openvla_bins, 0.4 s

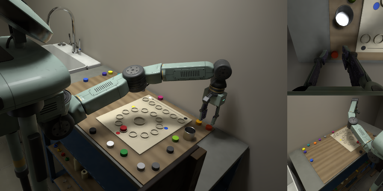R 296 106 1033, -9 86 50, -70 -41 58, 42. Base. Camera 678, 9 -86 -51

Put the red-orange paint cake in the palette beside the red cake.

127 128 129 129 128 128 89 140 126 128
